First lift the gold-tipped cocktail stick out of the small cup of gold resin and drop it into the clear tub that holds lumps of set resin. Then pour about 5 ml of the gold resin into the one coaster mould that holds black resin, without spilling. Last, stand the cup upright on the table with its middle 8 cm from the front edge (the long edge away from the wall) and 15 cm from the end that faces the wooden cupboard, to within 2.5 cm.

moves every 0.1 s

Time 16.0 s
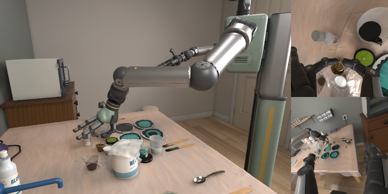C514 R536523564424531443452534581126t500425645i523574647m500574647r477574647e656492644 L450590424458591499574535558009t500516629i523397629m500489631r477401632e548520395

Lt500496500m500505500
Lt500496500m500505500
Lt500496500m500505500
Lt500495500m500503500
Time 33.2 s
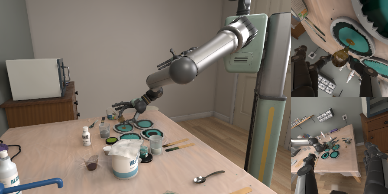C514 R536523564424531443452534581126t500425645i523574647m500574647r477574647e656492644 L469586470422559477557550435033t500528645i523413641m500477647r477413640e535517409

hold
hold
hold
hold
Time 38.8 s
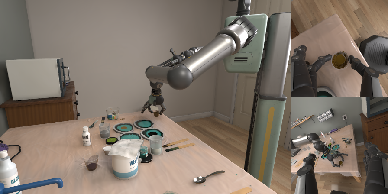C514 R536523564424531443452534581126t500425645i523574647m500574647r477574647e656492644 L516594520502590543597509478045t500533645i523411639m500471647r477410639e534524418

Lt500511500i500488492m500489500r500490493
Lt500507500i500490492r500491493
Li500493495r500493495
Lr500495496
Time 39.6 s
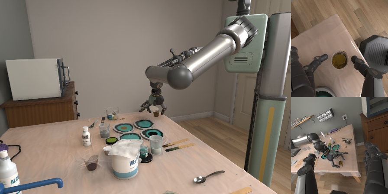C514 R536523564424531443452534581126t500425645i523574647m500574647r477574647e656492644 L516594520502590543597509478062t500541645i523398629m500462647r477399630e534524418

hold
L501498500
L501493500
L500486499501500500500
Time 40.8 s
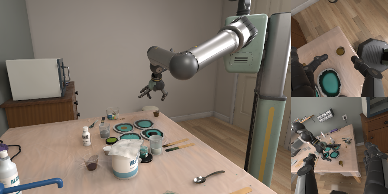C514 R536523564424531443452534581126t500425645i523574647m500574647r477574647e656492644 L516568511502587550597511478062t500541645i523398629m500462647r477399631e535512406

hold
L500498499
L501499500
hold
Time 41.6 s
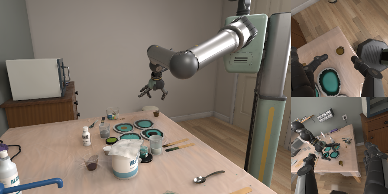C514 R536523564424531443452534581126t500425645i523574647m500574647r477574647e656492644 L516567511502586550597510478062t500541645i523398629m500462647r477399631e535511406

hold
hold
hold
hold
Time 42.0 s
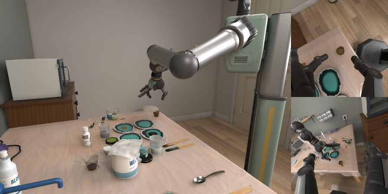C514 R536523564424531443452534581126t500425645i523574647m500574647r477574647e656492644 L516567511502586550597510478062t500541645i523398629m500462647r477399631e535511406

hold
hold
hold
hold
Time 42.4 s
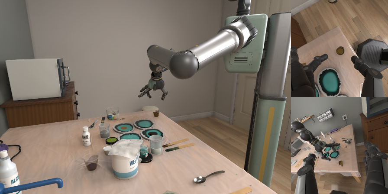C514 R536523564424531443452534581126t500425645i523574647m500574647r477574647e656492644 L516567511502586550597510478062t500541645i523398629m500462647r477399631e535512406

done
